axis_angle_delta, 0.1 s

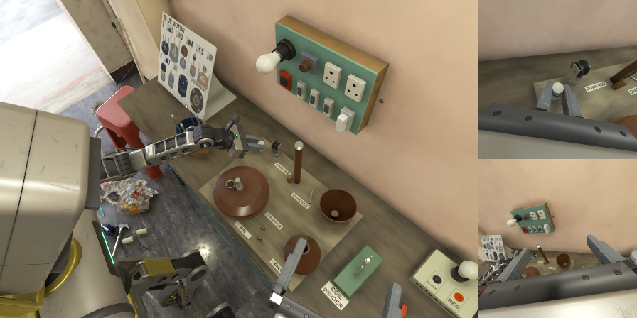R 405 -273 1220, 85 47 -24, 47 -88 -4, 110. L 577 210 818, 77 -28 -57, -34 -94 0, 20. Base. Camera 298 -295 1624, 19 52 -83, 83 -54 -14

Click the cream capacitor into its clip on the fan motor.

left position: -0.3 -0.1 2.1; rotation: 0.00 0.00 -1.00 1.5; gripper: 0.6
base: 0.0 0.0 0.0
